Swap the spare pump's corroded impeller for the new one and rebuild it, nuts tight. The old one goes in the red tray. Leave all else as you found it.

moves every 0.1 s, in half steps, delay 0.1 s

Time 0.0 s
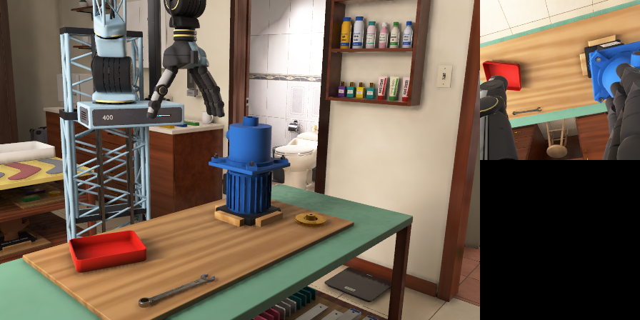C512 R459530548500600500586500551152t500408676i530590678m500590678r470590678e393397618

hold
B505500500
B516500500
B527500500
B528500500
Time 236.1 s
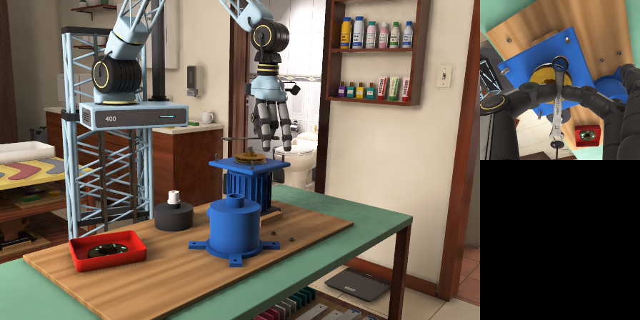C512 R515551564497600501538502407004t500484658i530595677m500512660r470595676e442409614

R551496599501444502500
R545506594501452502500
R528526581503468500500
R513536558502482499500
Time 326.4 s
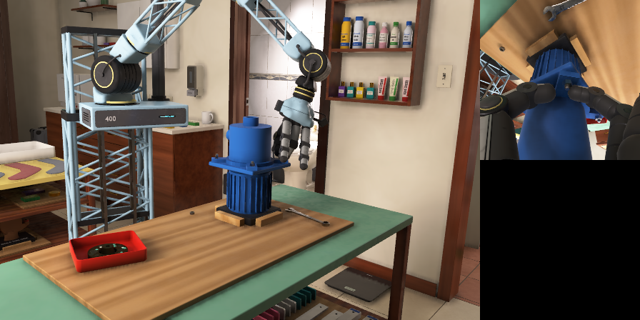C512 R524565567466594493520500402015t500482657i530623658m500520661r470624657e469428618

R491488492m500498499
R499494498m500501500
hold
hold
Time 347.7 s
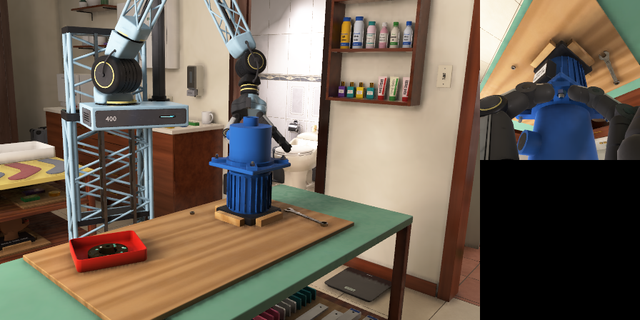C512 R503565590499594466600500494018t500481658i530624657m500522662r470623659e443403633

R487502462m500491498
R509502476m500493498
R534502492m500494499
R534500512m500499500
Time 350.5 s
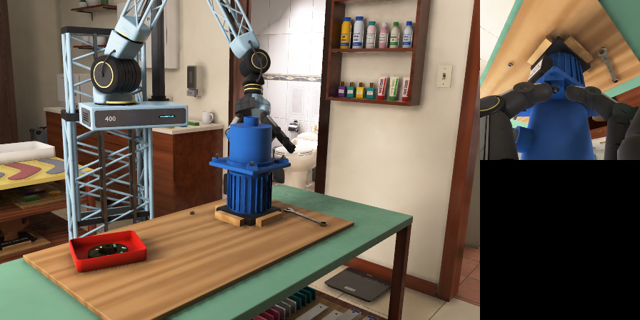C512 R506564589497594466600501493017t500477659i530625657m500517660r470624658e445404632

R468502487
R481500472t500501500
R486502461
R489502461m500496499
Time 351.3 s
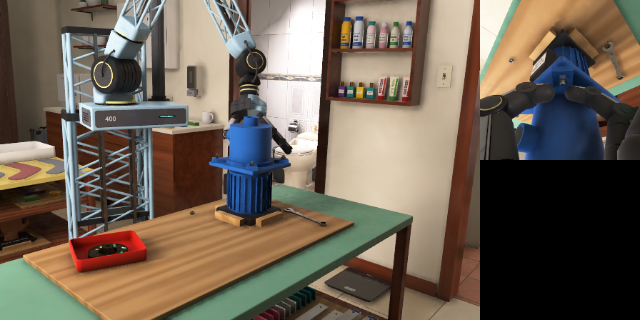C512 R504565583497594466600500493014t500479659i530625657m500516659r470624658e444405630

R515500536t500506497
R513500538m500501500
R495500526t500510495
R475500514t500512493
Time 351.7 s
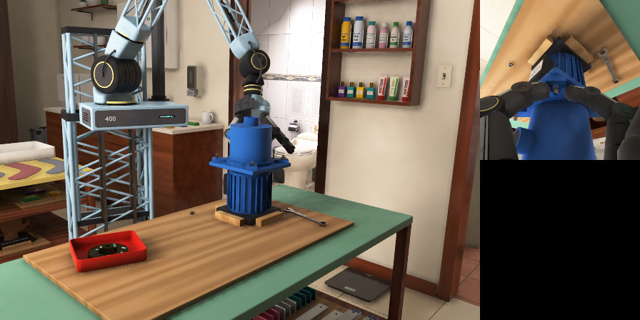C512 R505565589497594465600501493019t500473662i530625657m500516660r470624658e445405633

R474500492t500512493
R481498474
R483500463t500502499m500492497
R484502462t500497502m500491497
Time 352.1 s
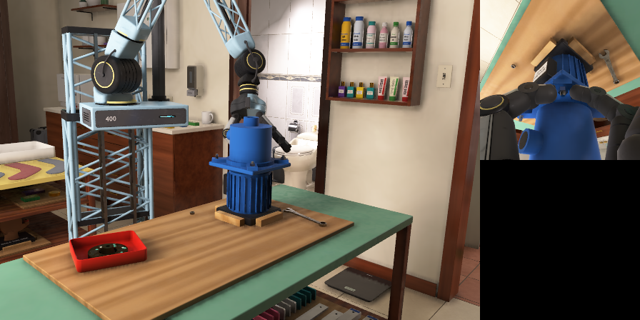C512 R503565589498594465600500494015t500485655i530625657m500524662r470624658e443403633

R509502476t500496503m500493498
R534502492
R533500511t500498501m500499500
R516500525t500498501m500502501
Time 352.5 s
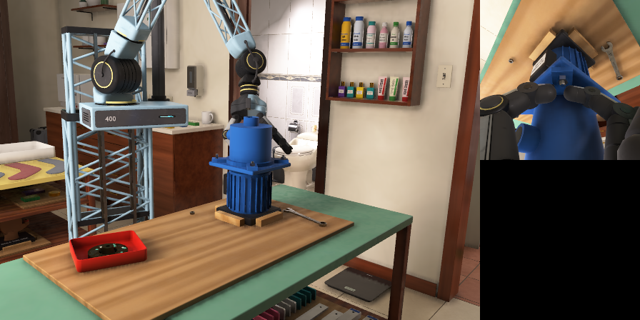C512 R504565584498594466600500494009t500482657i530625657m500515659r470624658e444405630

R509500536
R510502540e503498510
R492502533
R471504514t500504499
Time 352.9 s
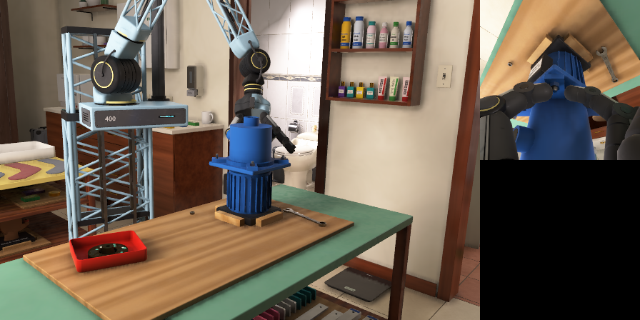C512 R506564589497594466600501494016t500477659i530625657m500516660r470624658e444404632

R470502490
R481498472
R486500458
R487502460
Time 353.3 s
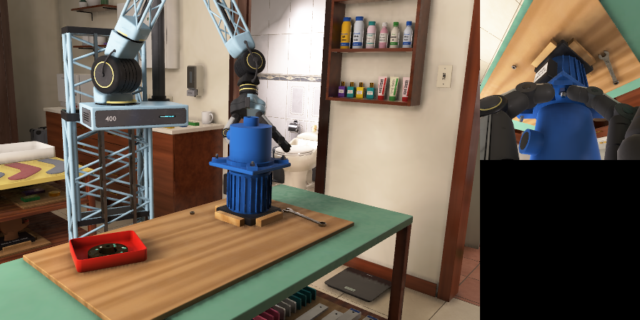C512 R502565589498594465600500494016t500481658i530625657m500520661r470624658e442403633

R508502474m500496499
R534502492m500497499
R535500514
R521498529
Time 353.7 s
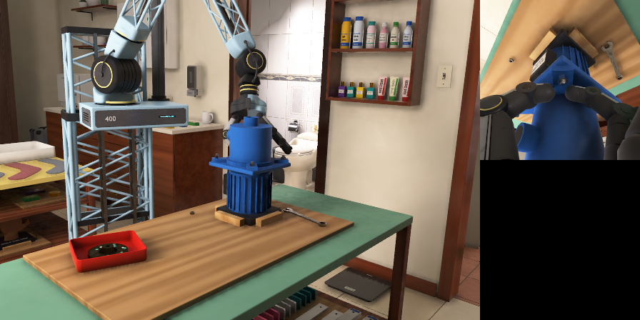C512 R503565583497594466600500493014t500479659i530625657m500516660r470624658e443405629

R517500537t500506497m500501501
R515500536t500508496
R495500526t500511494
R474500515t500513493
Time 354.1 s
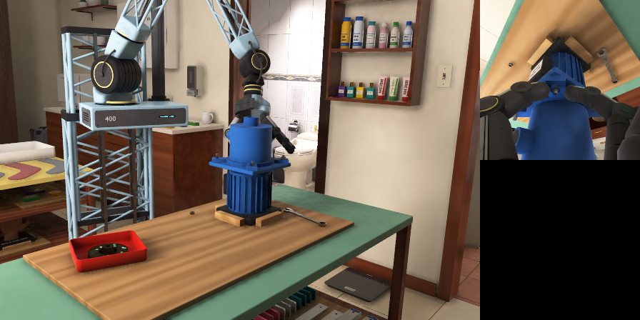C512 R506565589497594465600501494020t500473662i530625657m500516660r470624658e445405632

R471500492t500513493
R480498473t500510494
R484502462t500501500m500492497
R483502460t500496502m500490496
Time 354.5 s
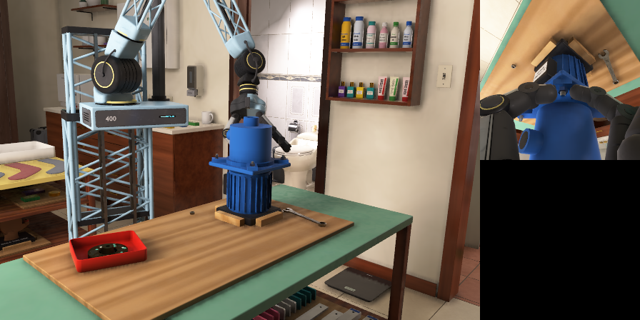C512 R503564589499594465600499494015t500485655i530625657m500524662r470624658e442403633

R490494470t500495503
R498488481
R505488494m500501500
Rm500502502
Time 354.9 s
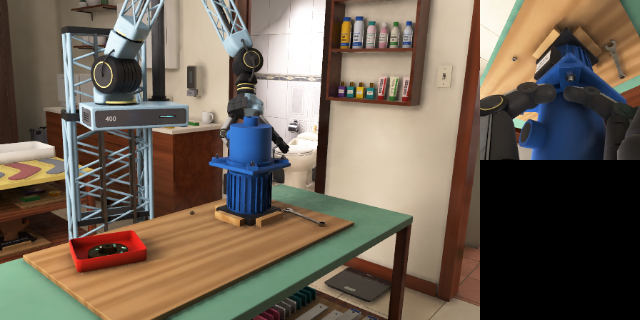C512 R500564582498594466600500494009t500482657i530625657m500515659r470624658e441403630

R500498500
hold
Rt500498500m500502500
R498490501t500495501m500505500
R494478505500496500500t500495500
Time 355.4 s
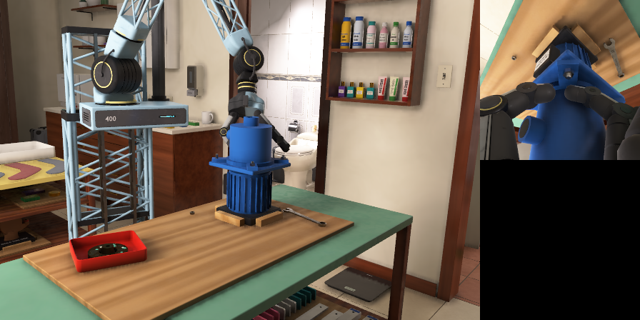C512 R501563582498594466600500494012t500481658i530625657m500517660r470624658e440403630

R476470515502482499500m500504500
R455472523505470496500
R435478523508460497500
R428484517508454497500t500499500
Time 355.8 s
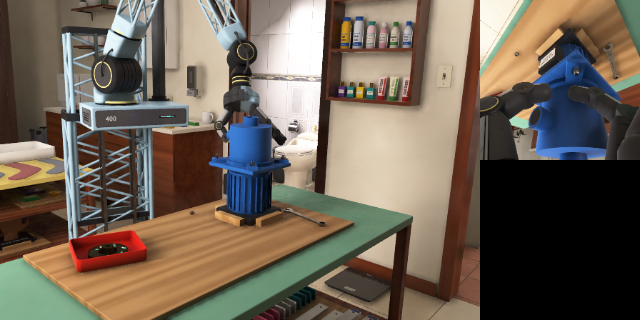C512 R496558585503594467600499505021t500477658i530625657m500521660r470624658e432398633

R431492504506456498500
R441498491506464498500
R451500484507470500500e457490492
R454504479506472501500e466494488
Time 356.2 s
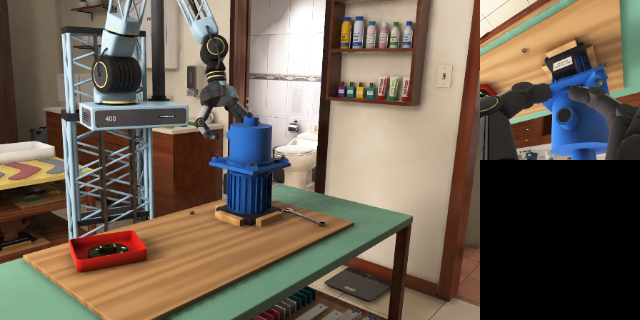C512 R483556587514595473594496535022t500476657i530625657m500522660r470624658e417393634

R460510480506474501500e473500477
R464518479506476501500e479504466
R469520478506476501500e479506458
R470526477504472499500e481510447
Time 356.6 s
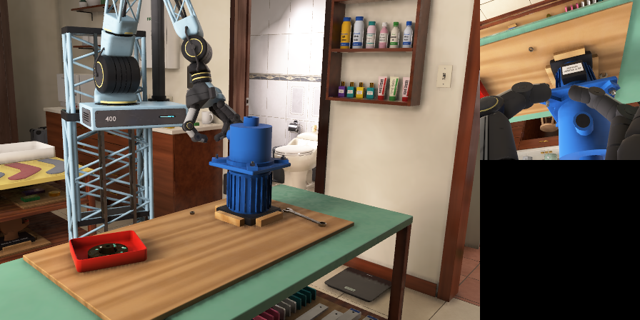C512 R474558583518596480585495552022t500476658i530625657m500522660r470624658e411392629

R470540473504468499500e485520426
R471558467506462501500e488534404
R475574463507458502500e495548386
R481586464507456502500e504562378
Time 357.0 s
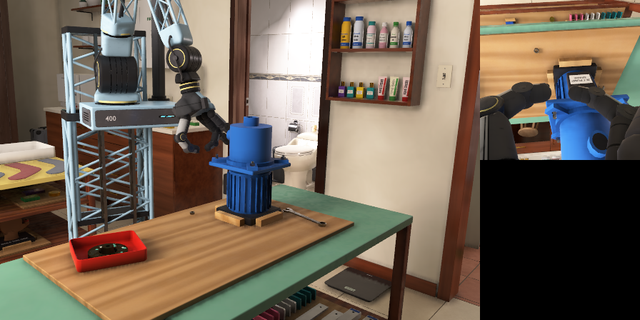C512 R468566578521597488571493570022t500476658i530625657m500522660r470624658e407396615

R485590464507456502500e507570378
R485592464505458504500e500576383
R484588465505458504500e495580389
R485586466505458504500
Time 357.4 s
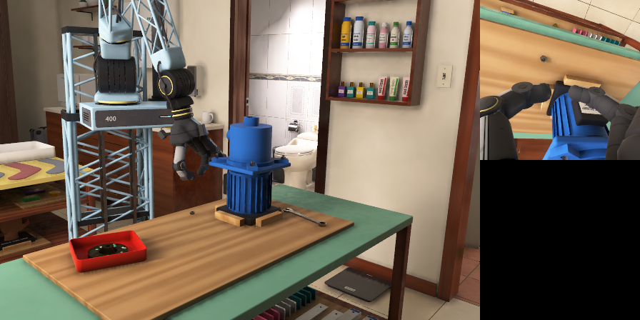C512 R465584570521598500546490588022t500476658i530625657m500522660r470624658e408410589

R489570471504466502500
R493550480501478502500
R496524491498488501500
R499508498
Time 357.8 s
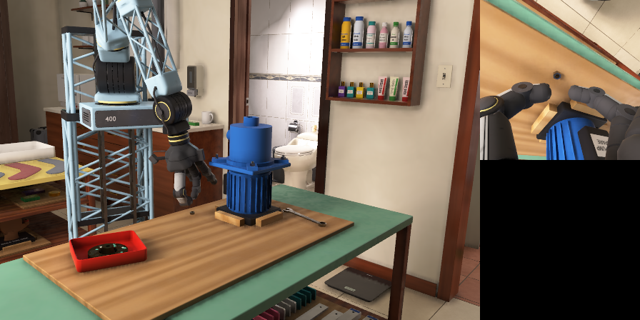C512 R462599564518598508524487596022t500476658i530625657m500522660r470624658e406425572

R500500500500500500500
hold
hold
R502502499
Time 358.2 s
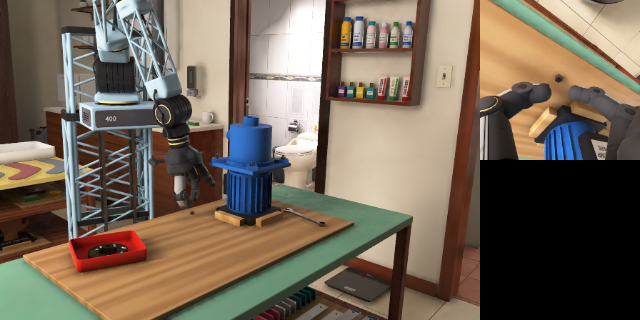C512 R462600564518598508521488597022t500476658i530625657m500522660r470624658e406426571

R503508500
R504518502500502500500
R505528504
R504532505500502500500
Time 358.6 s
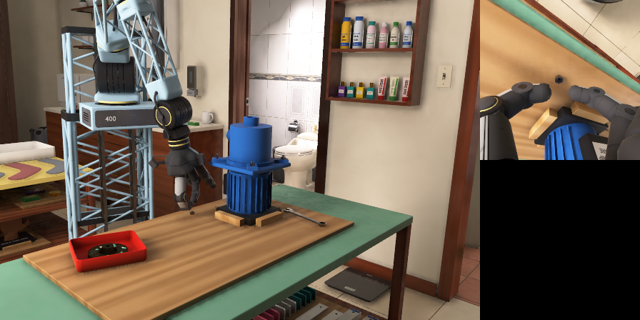C512 R462602564518598508522488597022t500476658i530625657m500522660r470624658e408427570

R502528503
R500520500
R500510500
hold
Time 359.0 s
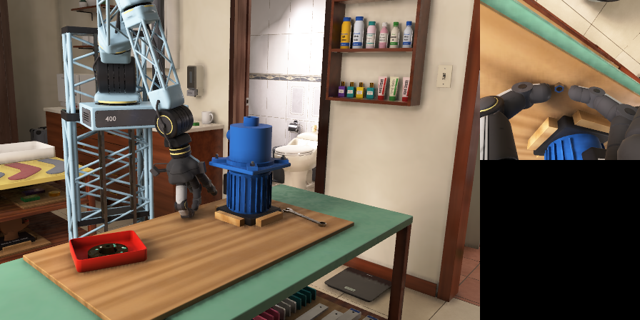C512 R463608565518598508523488597022t500476657i530625657m500522660r470624658e412431568

Rt500499502
hold
Rt500500502m500498500
Rt500504502m500495500
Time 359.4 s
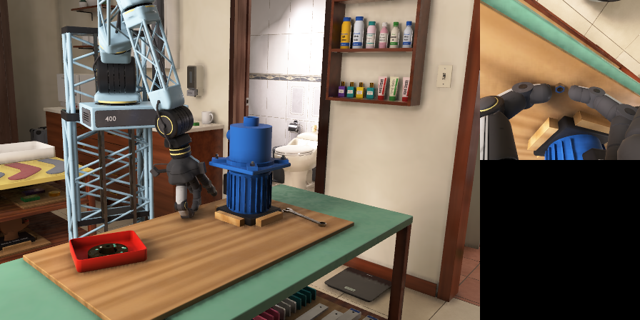C512 R463608565518598508523488597022t500477657i530625657m500522660r470624658e413431568

Rt500504501m500495500
Rm500495500
Rt500503501m500495500
Rm500495500
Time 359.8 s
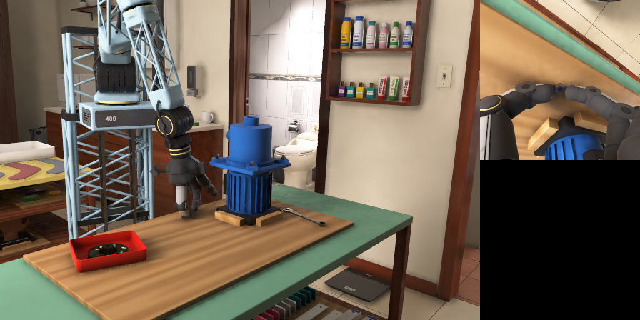C512 R463608565518598508523488597013t500480657i530625657m500517660r470624658e413431568

Rt500502501m500495500
Rt500503501m500495500
Rt500500501m500499500
Rt500500499i500498502m500497498r500500499
Rt500501499i500493506m500495497r500496503
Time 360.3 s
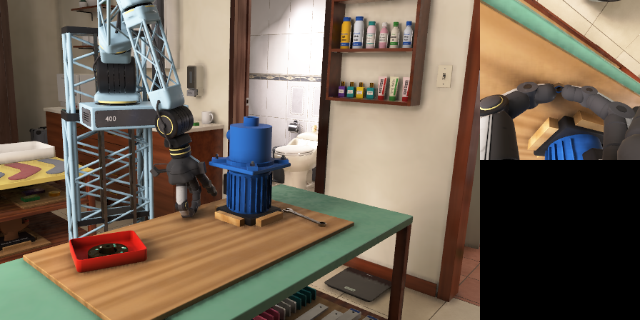C512 R463608565518598508523488597007t500482658i530625657m500512661r470624658e413431568

R500502503m500495497r500493506
R498496501t500503500i500492506m500495498r500494505
R498488501i500492506r500496503
R500478500t500503499i500492506r500497502
